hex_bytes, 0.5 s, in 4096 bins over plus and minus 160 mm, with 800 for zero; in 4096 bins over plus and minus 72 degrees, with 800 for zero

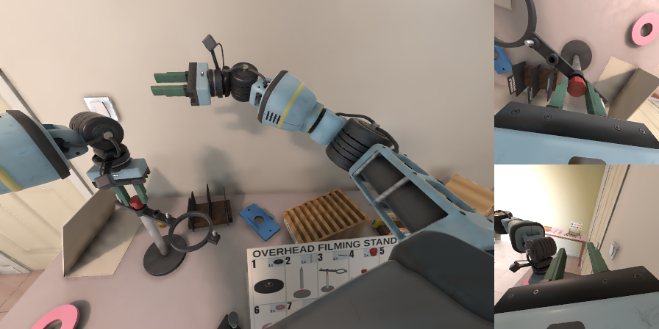R -214 71 440, -99 -1 -15, -14 -40 91, 40. L -313 348 322, 0 100 0, -98 0 -18, 33. Base. Head -21 35. Camera 653, 0 58 82, 100 0 0

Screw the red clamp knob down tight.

800800800800800800A277FF8038048007FD9FBC17800800800800800
